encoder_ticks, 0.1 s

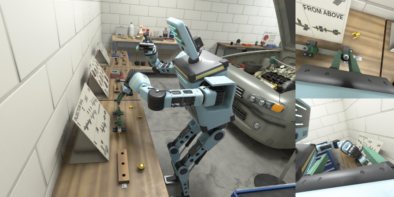R joints 63 61 7 125 -52 62 -17, 382 -231 437, 28 96 -9, 96 -28 -1, 110. L joints 109 4 -84 84 -124 89 77, 577 -51 131, 49 -1 -87, -2 -100 0, 23. Torso joints 430. Base. Camera 631 1082 729, -20 -87 -45, -98 18 8
2761,2739,2130,3466,1457,2757,1856,110,3286,2098,1094,3009,633,3056,2926,23,430,0,0,2048

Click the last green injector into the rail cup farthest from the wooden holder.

2761,2739,2131,3466,1457,2757,1856,110,3273,2103,1089,3008,628,3045,2926,0,430,0,0,2048
